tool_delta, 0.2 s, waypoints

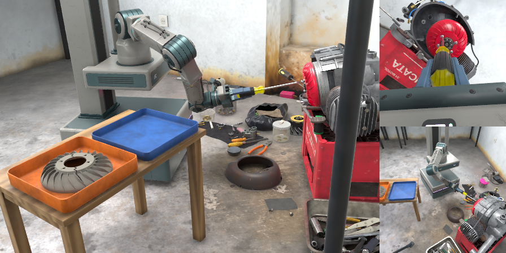R 210 583 1582, 98 -18 -12, -22 -78 -59, 31. Base. Camera 952, -2 42 91, 100 6 0

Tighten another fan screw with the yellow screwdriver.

R501499501500500501490 B500500500
